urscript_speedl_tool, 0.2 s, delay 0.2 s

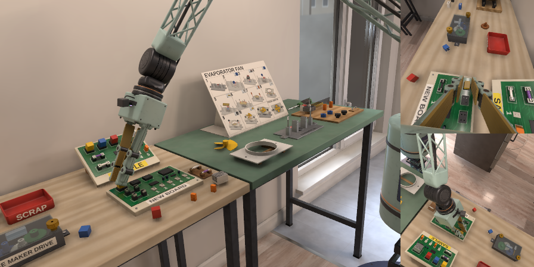R -267 385 841, -39 86 -34, -65 0 76, 27. Base. Camera 446, -3 31 95, 100 8 0

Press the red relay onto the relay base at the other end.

speedl(in_tool([0.044, -0.052, -0.065, -0.32, 0.08, 0.56]), a=5)
rq_move(201)
set_base([0.000, 0.000, 0.00])
